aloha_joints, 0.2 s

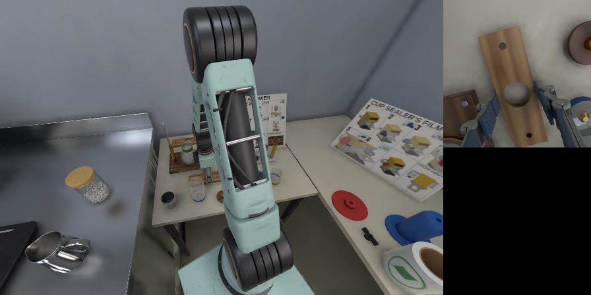R joints 9 29 0 125 0 26 -83, 410 -60 24, -1 0 -100, -96 28 1, 57. Torso joints 281. Base. Camera -9 96 669, 61 -34 -71, -48 -88 0
[0.149, 0.504, -0.008, 2.189, 0.002, 0.456, -1.446, 0.42, 0.281, 0.000, 0.000, 0.000]

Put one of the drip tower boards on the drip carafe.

[0.149, 0.503, -0.008, 2.188, 0.002, 0.456, -1.446, 0.33, 0.281, 0.000, 0.000, 0.000]
